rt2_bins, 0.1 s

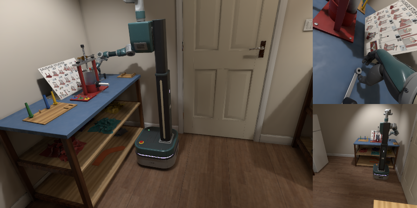R 651 -141 816, 0 0 -100, 37 93 1, 42, tips 15 19 124, 24 75 125, 6 76 125, -10 41 66, -22 39 59. Base. Camera -513 1467 1349, 29 -86 -43, -96 -29 -7

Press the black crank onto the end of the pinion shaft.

0 128 128 121 128 128 128 143 128 128 128 128 128 128 128 128 128 128 128 128 128 128 128 128 128 128
